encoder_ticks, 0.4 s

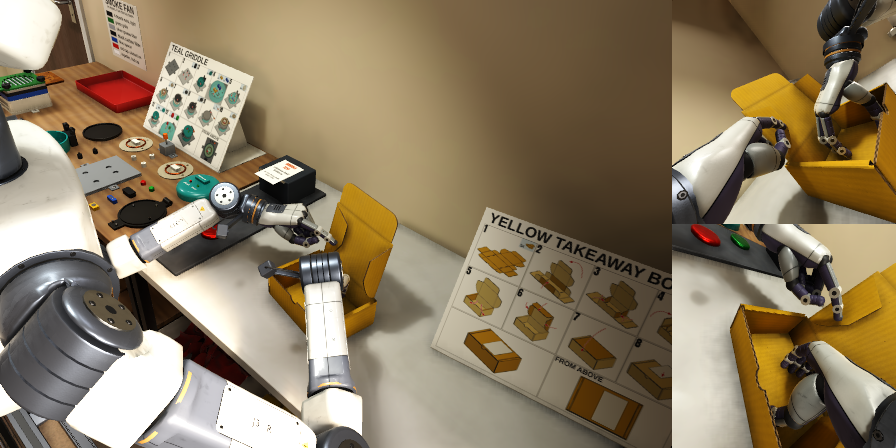R joints 41 28 -59 105 40 -66 15, 510 -15 817, 1 0 -100, 69 72 1, 61, tips 15 9 124, 21 85 125, 4 85 125, -13 85 122, -28 87 109. L joints 8 12 -4 103 -110 52 127, 568 100 877, 45 -50 -74, -49 56 -67, 0, tips 32 -78 95, 31 -110 122, 6 -40 64, -10 -38 59, -22 -37 55. Torso joints 684. Base. Camera 72 -609 1575, 50 64 -59, 81 -58 6
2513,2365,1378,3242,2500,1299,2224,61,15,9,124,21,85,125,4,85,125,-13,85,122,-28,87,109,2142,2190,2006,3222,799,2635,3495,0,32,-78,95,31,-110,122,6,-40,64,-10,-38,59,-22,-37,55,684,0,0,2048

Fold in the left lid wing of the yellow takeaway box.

2508,2363,1375,3231,2500,1305,2220,46,15,15,125,21,85,125,4,87,127,-13,84,122,-28,87,109,2122,2210,2015,3244,831,2657,3486,0,32,-78,95,28,-112,120,6,-40,64,-10,-38,59,-22,-37,54,683,0,0,2048
